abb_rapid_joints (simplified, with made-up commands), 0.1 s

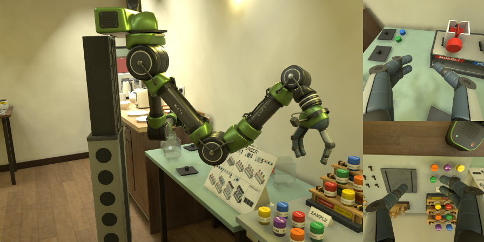R joints 23 33 106 -25 -105 -154, 563 -470 1161, 0 1 -100, -45 89 1, 65, tips 0 -41 145, 12 40 146, -12 40 146. L joints 75 3 94 56 -90 26, 363 661 932, 62 51 -60, 52 -84 -17, 43, tips 0 30 145, 12 -31 146, -12 -31 146. Torso joints 704. Base. Camera 124 -1396 1494, 5 97 -22, 100 -6 -4
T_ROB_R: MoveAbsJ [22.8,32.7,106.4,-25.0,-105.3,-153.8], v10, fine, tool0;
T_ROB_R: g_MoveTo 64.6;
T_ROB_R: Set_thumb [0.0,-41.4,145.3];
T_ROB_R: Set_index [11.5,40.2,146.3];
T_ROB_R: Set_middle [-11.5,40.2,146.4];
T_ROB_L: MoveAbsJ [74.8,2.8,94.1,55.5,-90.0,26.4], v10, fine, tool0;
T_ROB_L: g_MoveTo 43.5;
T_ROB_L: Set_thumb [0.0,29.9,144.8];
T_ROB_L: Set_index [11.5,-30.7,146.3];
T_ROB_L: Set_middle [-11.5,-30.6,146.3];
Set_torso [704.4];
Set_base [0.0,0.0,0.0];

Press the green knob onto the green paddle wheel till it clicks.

T_ROB_R: g_MoveTo 64.8;
T_ROB_R: Set_thumb [0.0,-41.3,145.4];
T_ROB_R: Set_index [11.5,40.5,146.3];
T_ROB_R: Set_middle [-11.5,40.5,146.4];
T_ROB_L: MoveAbsJ [75.2,2.8,94.1,55.6,-90.0,26.0], v30, fine, tool0;
T_ROB_L: g_MoveTo 50.2;
T_ROB_L: Set_thumb [0.0,34.2,145.8];
T_ROB_L: Set_index [11.5,-32.8,146.9];
T_ROB_L: Set_middle [-11.5,-33.4,147.0];
